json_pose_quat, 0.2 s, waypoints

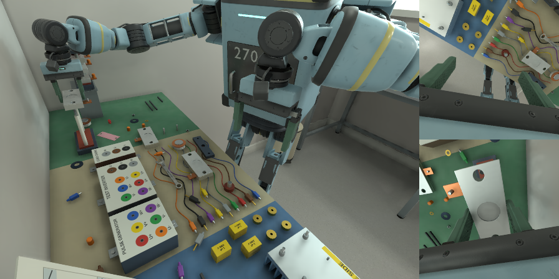R 529 -480 200, 0 0 -100, 94 -35 0, 56. L 394 180 268, 0 0 -100, 0 -100 0, 110. Base. Camera 791 340 529, -66 -50 -56, -63 78 4
{"right": {"position": [0.529, -0.480, 0.200], "rotation": [0.002, 0.821, 0.571, 0.000], "gripper": 0.056}, "left": {"position": [0.394, 0.180, 0.268], "rotation": [0.000, -1.000, 0.000, 0.000], "gripper": 0.110}, "base": [0.000, 0.000, 0.000]}

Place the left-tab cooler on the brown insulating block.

{"right": {"position": [0.532, -0.480, 0.193], "rotation": [0.003, 0.821, 0.572, 0.001], "gripper": 0.046}, "left": {"position": [0.393, 0.180, 0.268]}}
